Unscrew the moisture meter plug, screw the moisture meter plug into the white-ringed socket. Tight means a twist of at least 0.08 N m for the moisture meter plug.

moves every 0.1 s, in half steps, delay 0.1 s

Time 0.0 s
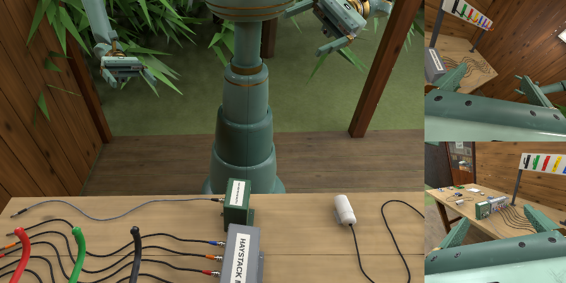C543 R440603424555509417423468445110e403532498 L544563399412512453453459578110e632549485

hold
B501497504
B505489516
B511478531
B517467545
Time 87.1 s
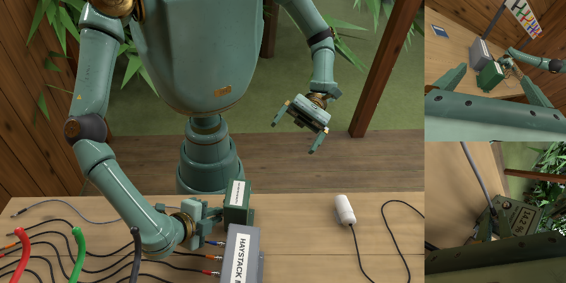C543 R496664354560555558511422562014e420602372 L546626384443512419422459548110e593608499

R500502502490500503512
R500502502477500507500
R498504500459500510500
R497502496443500512500
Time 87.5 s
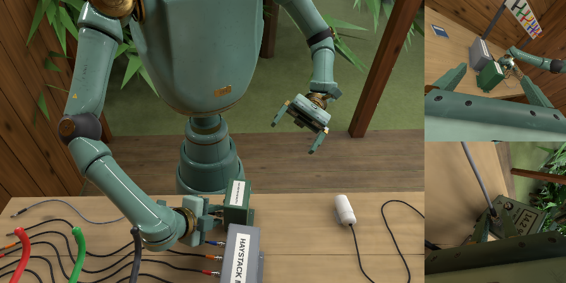C543 R496664354558564551514431571026e417602372 L546626384443512419422459548110e593608499

R497502496429498515500
R498502498419498516500
R500500498415498515500
R500498498417498514500e479522535
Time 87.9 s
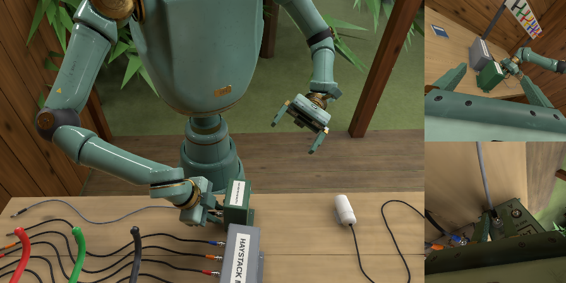C543 R496665354549587509518479596026e405598375 L546626384443512419423459548110e593608499

R501498496414500517500
R501498492408500518500
R501496492408500518500
R497496494410502517500
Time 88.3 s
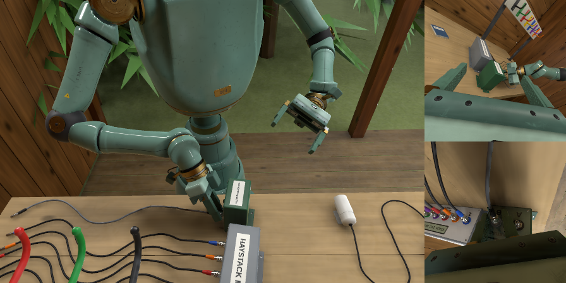C543 R496664353539579454516544589026e403606384 L546626384443512419423459548110e593608499

R497496494416502517500
R498498498425502515500e531538548
R498498500439500513500
R498498498457500508500
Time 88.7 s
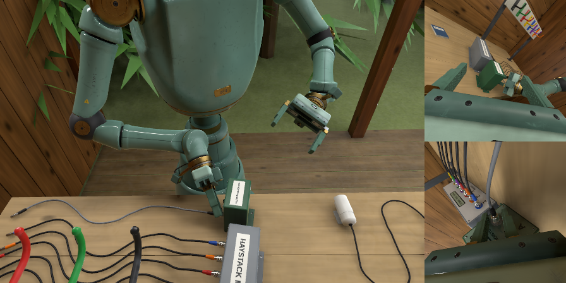C543 R496664352532545417510586550026e408616397 L546626384443512419422459548110e593608499

R498500498481502505474
R500500500506502499500
R498502500530500496500
R498504500549500491500
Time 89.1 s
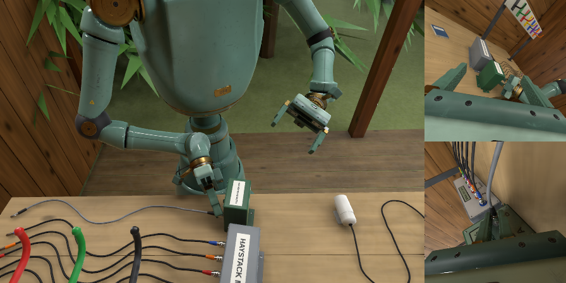C543 R496663352531539413509590544014e411618400 L546626384443512419422459548110e593608499

R498506502563500489500e474470463
R498506502575500485500
R499506504584502483500
R499506504588502483500
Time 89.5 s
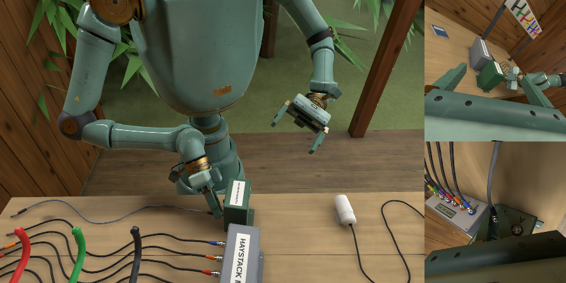C543 R496664352537573443515556582014e405611392 L546626384443512419422459548110e593608499

R499506506588502483500
R499504506584504483500
R499504506583504486500
R499504506581504486500
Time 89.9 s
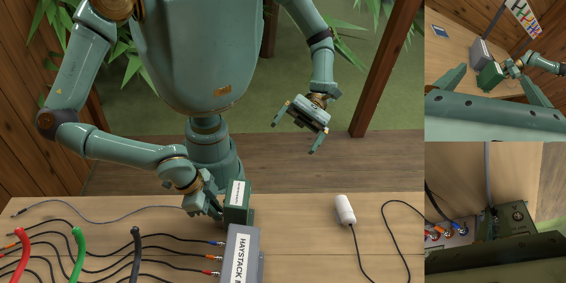C543 R496664353548588499518491598014e403600378 L546627384443512419422459548110e593608499

R499502504579504486500
R499500504571504487500
R501500504561502489500
R500500502547502491500
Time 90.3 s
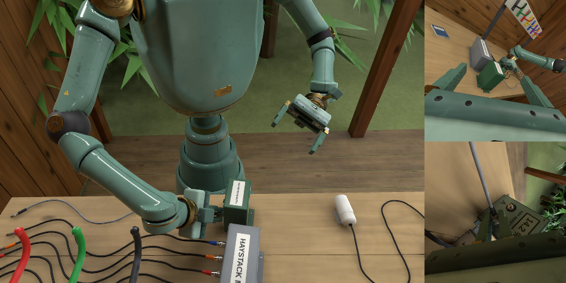C543 R496664354557568546514437576014e411599373 L546627384443512419422459548110e593608499

R500500502530502496500
R500500502506500501500
R500502500482500505512
R498504500463500510500
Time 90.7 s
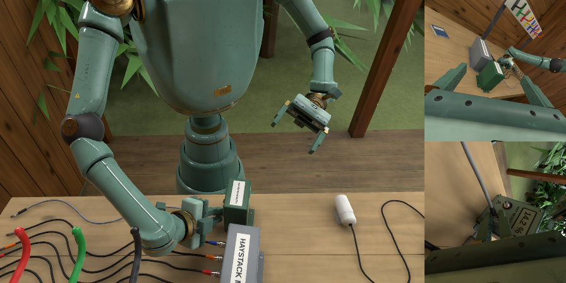C543 R496664354559559555512426566014e419601371 L546626384443512419422459548110e593608499

R498504498445500512500
R498502498431500514500
R498500498423500515500
R497498496419498516500e462498518
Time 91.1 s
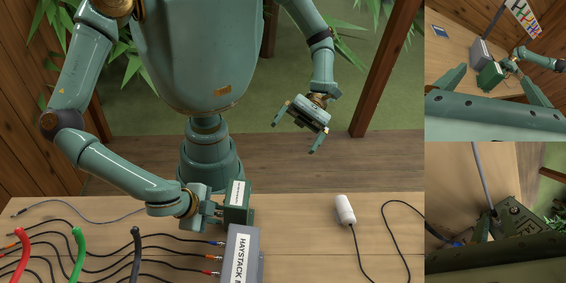C543 R496665354552582524518462591026e408598373 L546626384443512419422459548110e593608499

R499498496417498516500
R501500496416498517500
R501500494410498517500
R499498492408500518500
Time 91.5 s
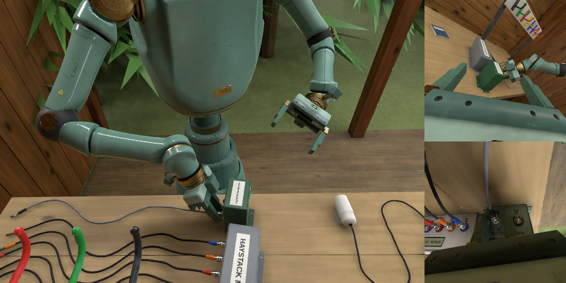C543 R496665353542586471517524596026e403600379 L546626384443512419423459548110e593608499

R499496492408502518500
R499496496414502517500
R498496498423500515500
R498496498437500513500
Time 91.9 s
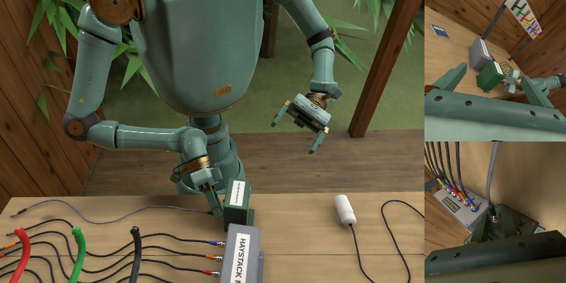C543 R496664352534556424512578562026e407613392 L546626384443512419422459548110e593608499

R498498498453502509500
R498500500475502506474
R500500500500500500500
R498502500524500496500
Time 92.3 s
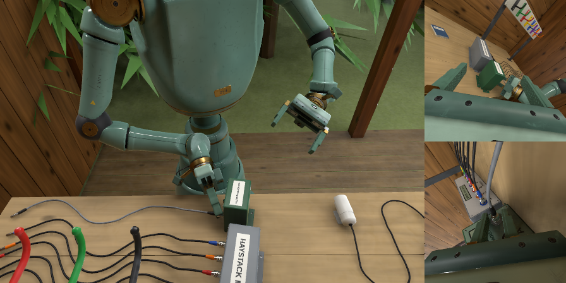C543 R496663352531534411507592538015e411618399 L546626384443512419422459548110e593608499

R498504500546500493500e480478473
R498506500561502489500
R498506500575502485500
R498508502584500483500e473450439
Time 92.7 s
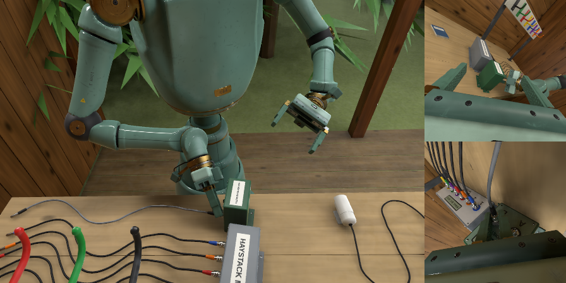C543 R496664352534563430513571569014e407614394 L546626384443512419422459548110e593608499

R499508504588502483500e480440430
R499508506588502483500
R499506506586502483500
R497506507583504486500
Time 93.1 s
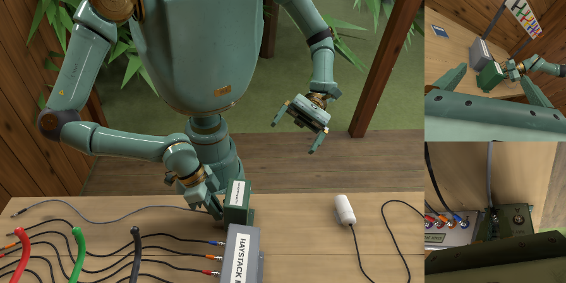C543 R496664353545588483517510598014e403601380 L546626384443512419422459548110e593608499

R497504505581506486500e526500484
R499504504581504486500
R499502504575502487500
R501502504565502488500
